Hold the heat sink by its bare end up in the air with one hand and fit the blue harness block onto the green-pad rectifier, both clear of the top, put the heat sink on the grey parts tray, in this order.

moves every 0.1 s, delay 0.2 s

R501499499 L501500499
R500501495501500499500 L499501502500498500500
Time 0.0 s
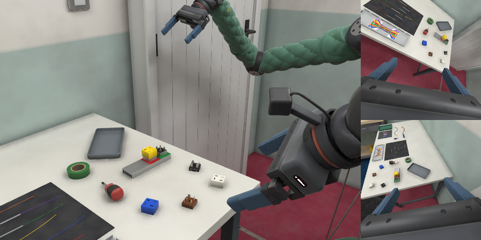C524 R500551543437559449431488571110e599598641 L532569355449567553551474582110e663601299

R498505487502500498500 L496503506500495499500
R494511477503500496500 L492507511499492498500
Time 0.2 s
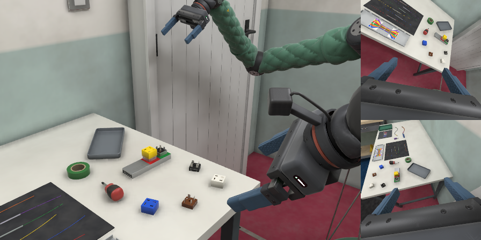C524 R500551542437559449431488571110e598598641 L532569355448567553550474582110e663601299

R491518467505500494500 L487511517498488497500
R489521459507500492500 L483514521498484497500
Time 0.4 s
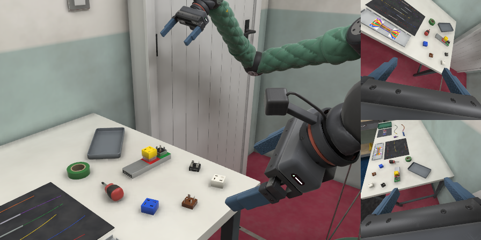C524 R499553537439562451430488571110e594599638 L530570358446569549544474586110e661601300

R489523454507500491500 L482515525498482497500
R489524453507501491500 L482515525498481496500
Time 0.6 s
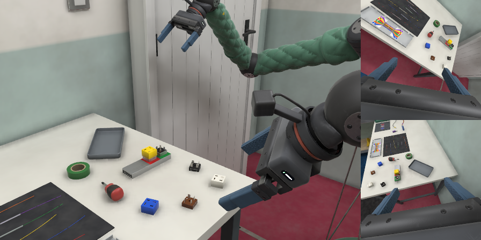C524 R497557531442566453430489570110e590599635 L527573362444570544537474589110e660601300

R489524453508501491500e466506459 L482514526498481496500
R488524453508500491500e467506456 L482515526498482496500
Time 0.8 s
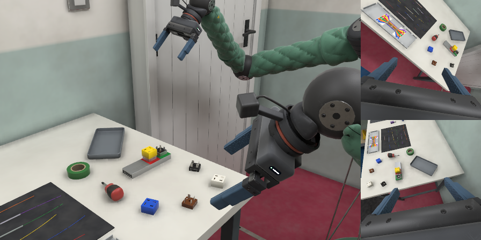C524 R494563521447573457429490570110e582599627 L523576367440572535523474594110e655602302

R488524453507500491490 L482515525498482497500
R488524452507500491500 L483514524498483497500
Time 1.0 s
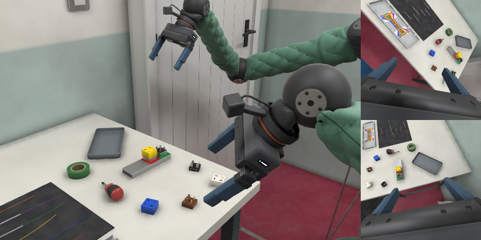C524 R491568511452579462429491570110e574600617 L518580373439575525509475596110e648603305

R488524452507500491479 L486512522498484497500
R489523454507500491500 L490509516499488497500
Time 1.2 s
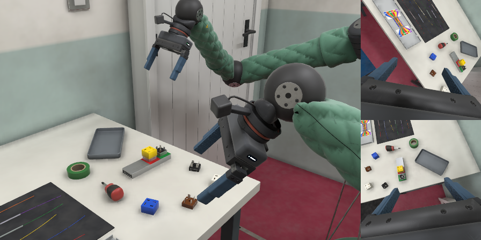C524 R488574501458584466428492569110e567601607 L514583379438577515495477597110e641605309

R490522454507500491490e477485465 L494506510499492498500
R489522453508501491500e477479467 L498503505
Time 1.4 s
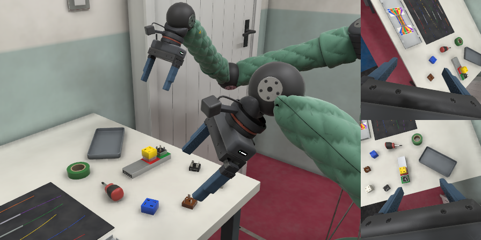C524 R485580490464589471428493569089e560601596 L511586383438579507483478596110e635606314

R489522454508501492489e478476467 L500501502500499500500
R489524453507500491500e480480463
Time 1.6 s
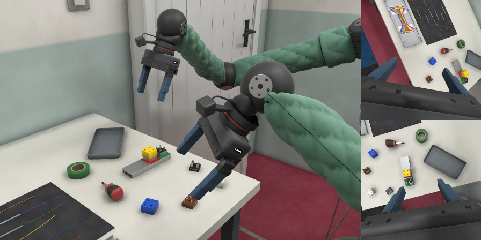C524 R483585480471593476427495568079e555598588 L509587385439579504478479595110e631607317

R488523455507500491490e481476462 L501499499
R489527458507500491500e484483459
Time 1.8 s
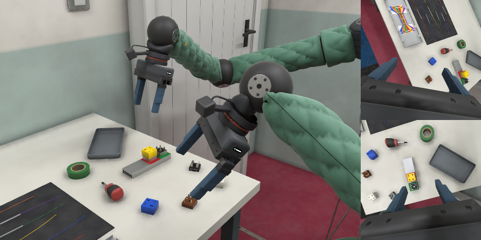C524 R480590470477596482427495568068e550593579 L509587385439579503478479595110e630607317

R491530463507500491500e488491458
R494535472507500491500e491491467
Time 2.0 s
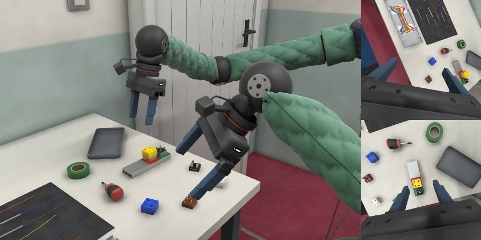C524 R477596460484598488427497568058e545588570 L509587385439579503478479595110e630607317

R497537482506500492500e494493477 L501499500
R499531493505501494500e499503486
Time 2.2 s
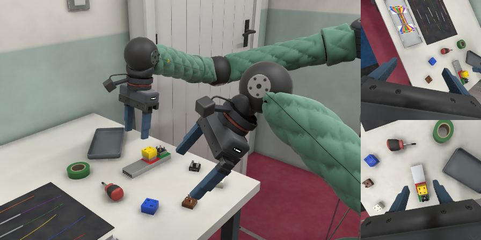C524 R475603453492599493427498568058e543585561 L509587385439579503478479595110e630607317

R501522498503500496500
R502511500
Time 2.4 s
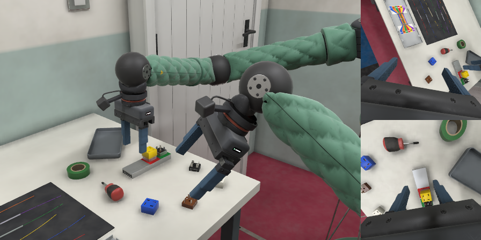C524 R475612450498600498427500568058e541583555 L509587385439579504478479595110e630607317

R502504500500500500500
hold
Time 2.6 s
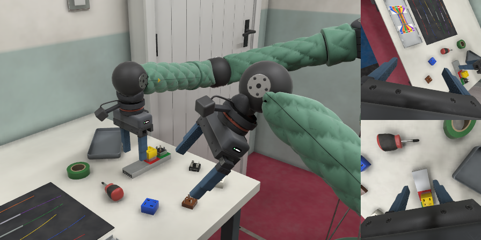C524 R475615450500600500427500568058e541584553 L509587385439579503478479595110e630607317

hold
L501500499
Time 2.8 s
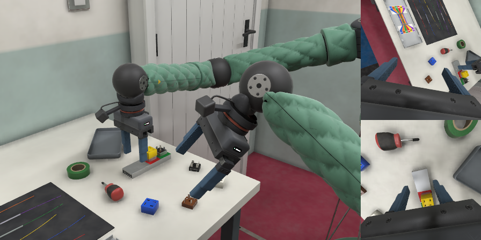C524 R475616450500600500427500568058e541585553 L509587385439579503478479595110e630607317

hold
R501499499
R502499499 L502499498
hold
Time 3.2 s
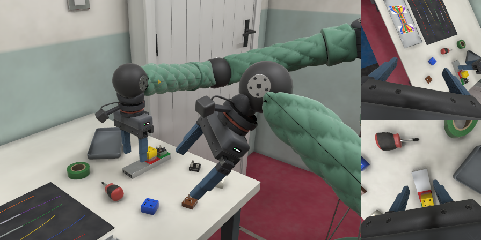C524 R475616450500600500427500568058e541585553 L509587385439579504478479595110e630607317

L502500499
hold
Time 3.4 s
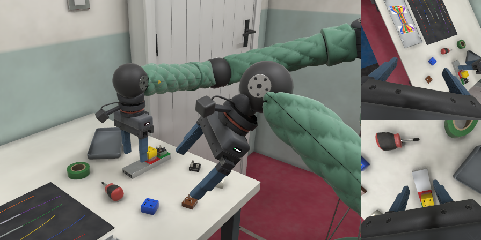C524 R475616450500600500427500568058e541585553 L509587385439579503478479595110e630607317

hold
R501507500
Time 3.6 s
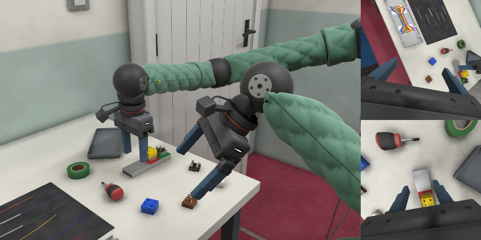C524 R475616450500600500427500568058e541585553 L510587385439579504478479595110e630607317

R501516500
R500522500
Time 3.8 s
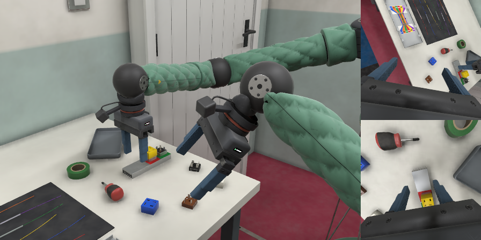C524 R475616450500600500427500568058e541585553 L510587385439579504478479595110e630607317

R500522500
R501518500
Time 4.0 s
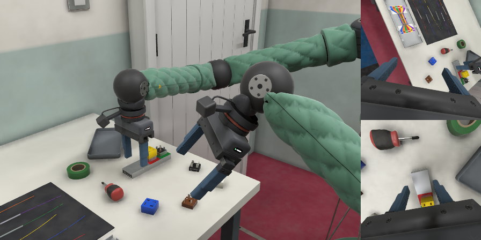C524 R475622450500600500427500568058e542588553 L510587385439579504478479595110e630607317

R501513500
R501507499
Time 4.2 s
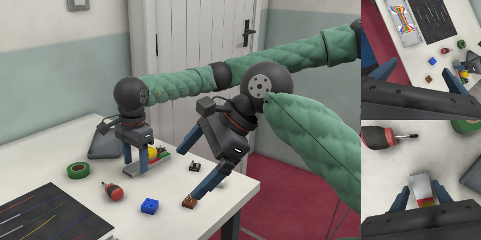C524 R475626450500600500427500568058e542589554 L510587385439579504478479595110e630607317

R501502499
hold
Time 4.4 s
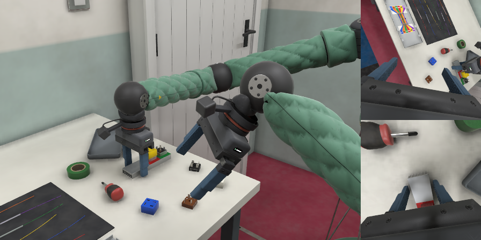C524 R475628450500600500427500568058e543590554 L510587385439579504478479595110e630607317

R501500499500500500460
R501500499500500500460
R501500499500500500460
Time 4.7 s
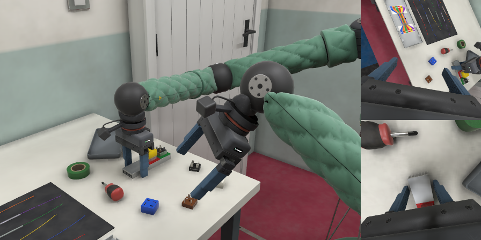C524 R475628450500600500427500568058e543590554 L510587385439579504478479595110e630607317

R501500500500500500490
R501500500500500500490
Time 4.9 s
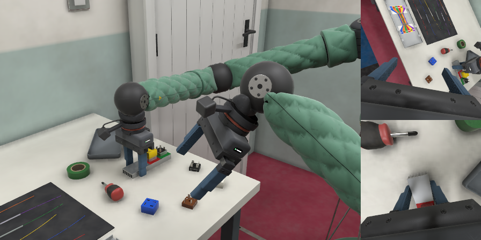C524 R475628450500600500427500568044e543590554 L510587385439579504478479595110e630607317

R501500500500500500490
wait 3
R501500499
hold
hold
R501493500
R501483500 L501500500500499500500
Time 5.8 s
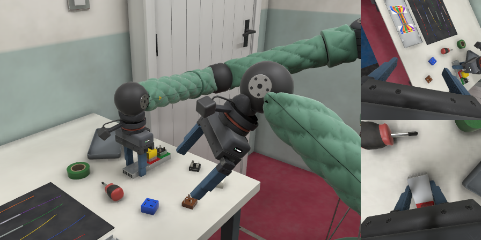C524 R475628450500600500427500568044e543590554 L510587385439579504478479595110e630607317

R502469500500501500500 L499501503500497500500
R503461501501503500500 L496503508499494499500
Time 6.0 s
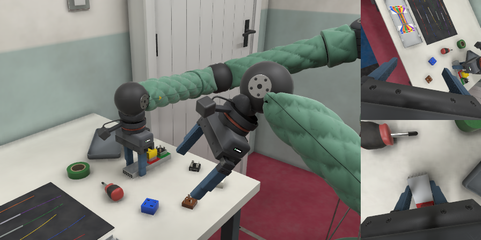C524 R475627450500600500427500568044e543589554 L509587385439579503478479595110e630607317

R503465506501508500500e496482506 L491508514499490498500
R503475510500513499500e497480513 L487512519498486497488
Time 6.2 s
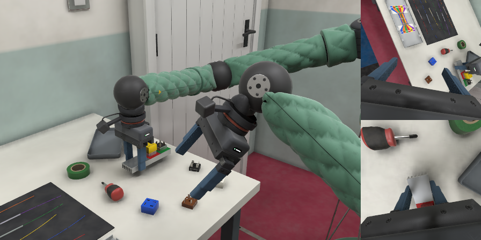C524 R475622450500600500427500569044e542587554 L509588386439579502476479595110e629607318

R503486512500514499500e500487516 L485514522498484496500
R504488512501514500500e500489514 L484513525498483496482e464487524
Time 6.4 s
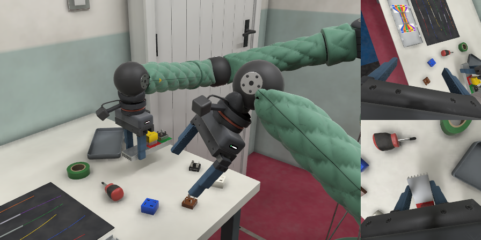C524 R475614452499600500431499573044e541583555 L507589389441580497469480593110e625608321

R505490511501515500500e501493513 L484514525498482496500e464473518
R505488511500515500500e501495513 L484513525498481496487e463468519
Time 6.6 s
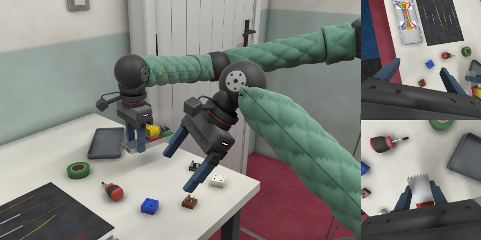C524 R476611455500600500442500581044e541579560 L502593395445583487454483587088e614606329

R505490511500515500500e501492515 L485515525498482496500e463470523
R504490511500515500500e500486515 L486515523498483496488e465471524
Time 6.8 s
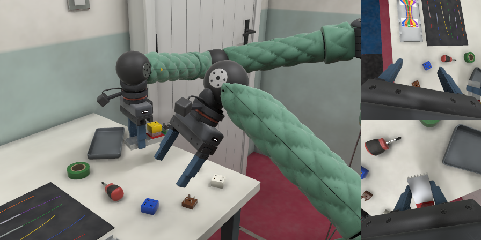C524 R477608458500600500452500588044e541577563 L498596401450584478442486580075e607599333

R504490511501514499500e501490514 L488516519498483496500e468472525
R505490512500514499500e502496513 L490518514498483497487e472473523
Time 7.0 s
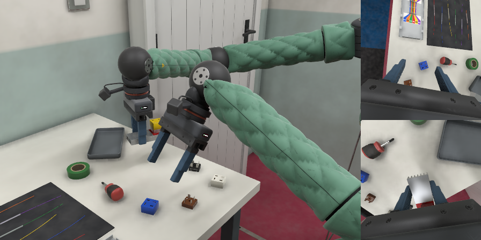C524 R477607460499600500460500592044e541576565 L496599405455585472434489574073e603596335

R505491511500515500500 L493521507499484497500e478480520
R504490511500515500500 L496523501499484497500e483485517
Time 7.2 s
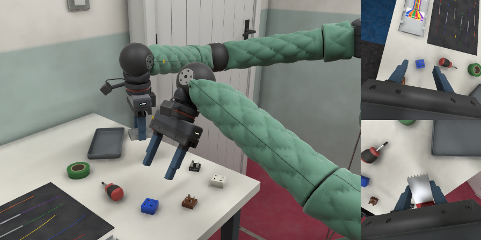C524 R478605462499600500470500595044e541573567 L492603410462586465424492564061e597590339

R505490511501514499500e502492513 L498524496499485497500e486490516
R505490511501514499500e502484516 L500524493499487497500e489492513
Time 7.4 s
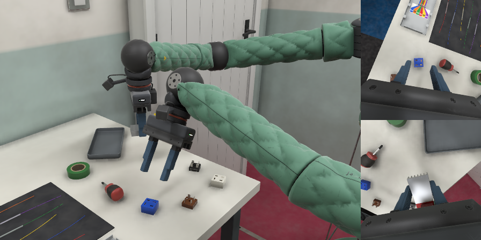C524 R478604465499600500481500598044e542572570 L490608412468586460416495554048e593585342

R504490512500515500500e503488515 L501518494499491498500e491491509
R504490512500515500500 L501511496500494499500e493494508
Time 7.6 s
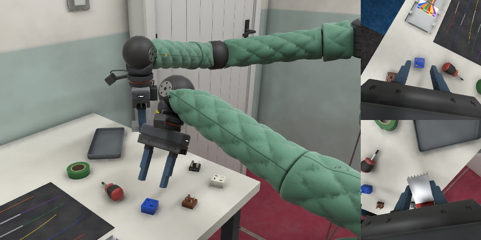C524 R479602468500600500492500600044e542571573 L490613411475586455410497544048e590582344

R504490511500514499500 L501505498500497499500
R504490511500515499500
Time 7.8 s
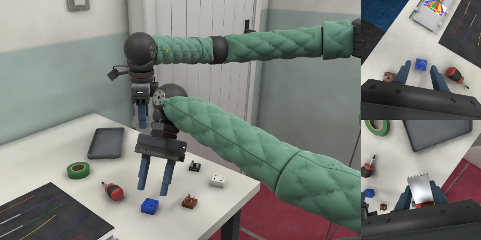C524 R480600470499600500504500600044e542567576 L490618410480586453407499537048e589580345

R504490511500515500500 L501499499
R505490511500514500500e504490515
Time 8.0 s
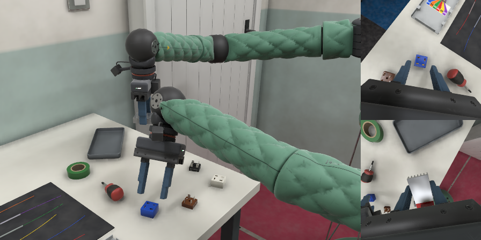C524 R480598473500600500515500599044e543567578 L490619409482586452406500535048e589580346

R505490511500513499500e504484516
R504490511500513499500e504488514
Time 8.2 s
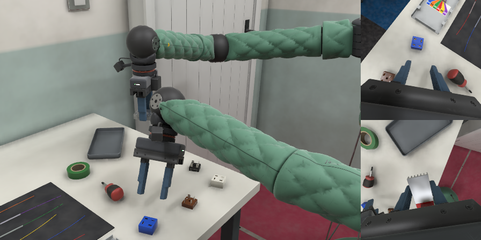C524 R481596476500600500529500596044e544565582 L489619409483586452406500535048e589580345

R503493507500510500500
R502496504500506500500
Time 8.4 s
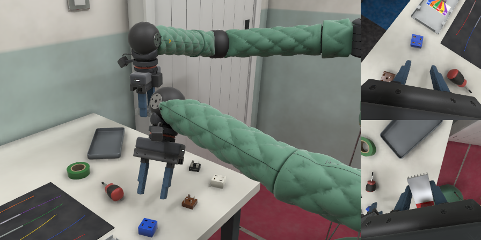C524 R482594478500600500536500593044e544562584 L490619409483586452406500535048e589580345

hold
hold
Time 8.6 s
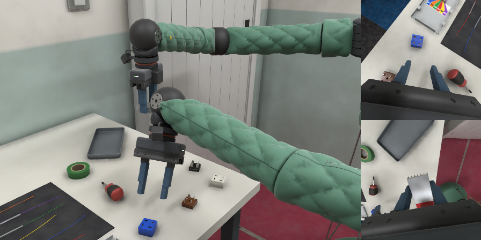C524 R482593480500600500545500589044e545561586 L490619409483586452406500535048e589580345

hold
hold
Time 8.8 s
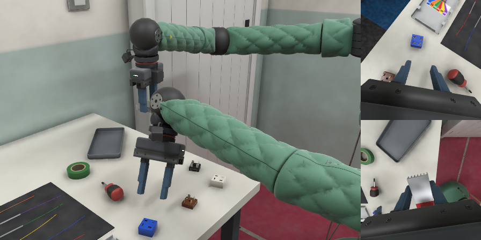C524 R482593481500600500546500589044e545561586 L489619409483586452406500535048e589580345

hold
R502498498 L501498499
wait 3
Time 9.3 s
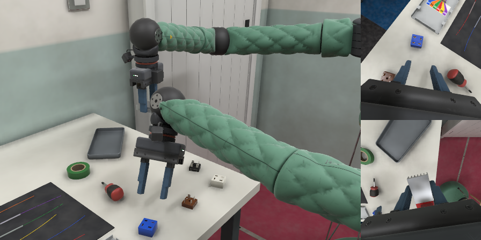C524 R482593481500600500546500589044e545561586 L489619409483586452406500535048e589580345

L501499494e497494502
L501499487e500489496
